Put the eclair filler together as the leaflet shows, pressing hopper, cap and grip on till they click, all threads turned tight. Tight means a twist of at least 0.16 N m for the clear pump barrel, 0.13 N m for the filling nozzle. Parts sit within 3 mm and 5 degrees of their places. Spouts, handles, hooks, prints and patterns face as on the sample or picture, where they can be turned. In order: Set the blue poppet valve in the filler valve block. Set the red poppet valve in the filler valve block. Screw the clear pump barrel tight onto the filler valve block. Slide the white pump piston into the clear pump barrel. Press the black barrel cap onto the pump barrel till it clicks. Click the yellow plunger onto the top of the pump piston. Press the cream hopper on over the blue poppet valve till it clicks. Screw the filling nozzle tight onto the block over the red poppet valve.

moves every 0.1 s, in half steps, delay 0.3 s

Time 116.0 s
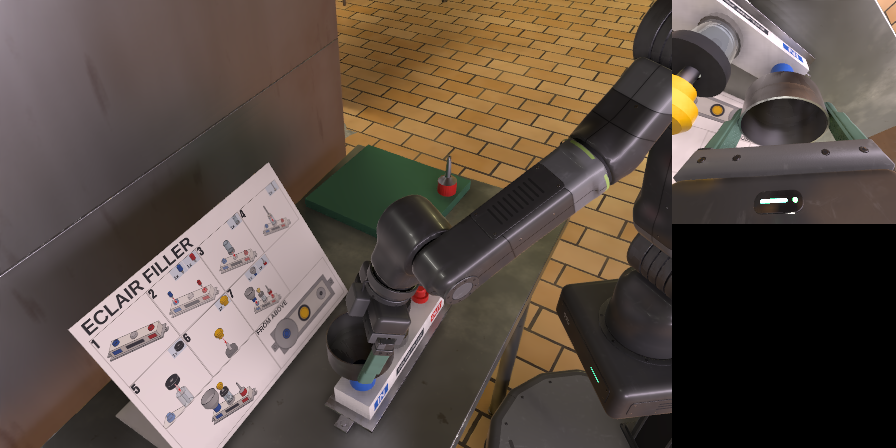C542 R496673369465594495513500401099e593568386

R496540500
R496542500
R496540500
hold
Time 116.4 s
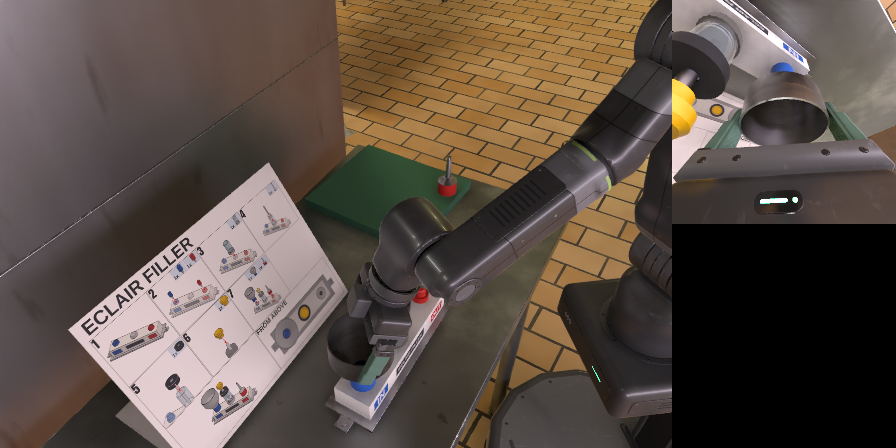C542 R496674369463593495513500401100e592568386

hold
R500520500
R502510500
R504502502
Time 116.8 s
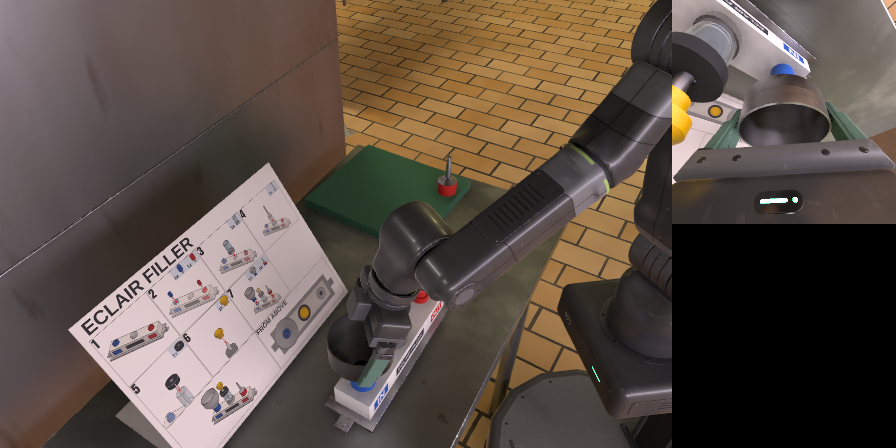C542 R496675369464593495514500401100e592569386

R504496502
R504494502
hold
hold
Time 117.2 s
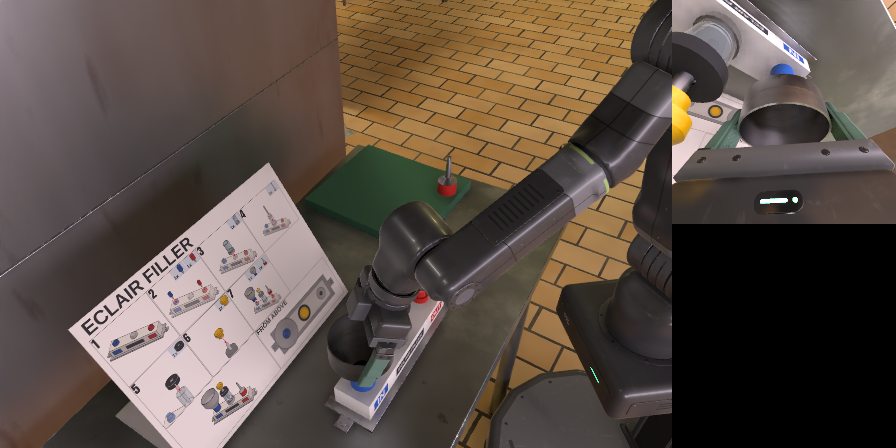C542 R496675369464593495514500401099e593568386

R504494502500502498511
hold
hold
hold
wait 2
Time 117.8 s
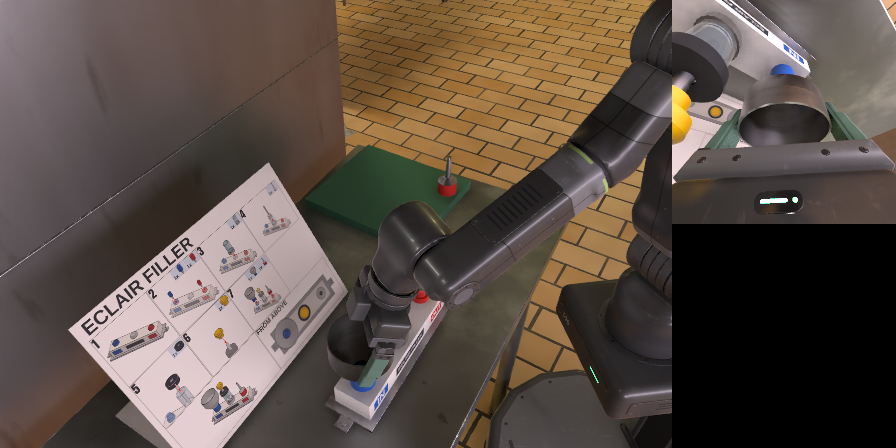C542 R496675369464593495514500401108e593568386

hold
hold
R502490500
R502476500
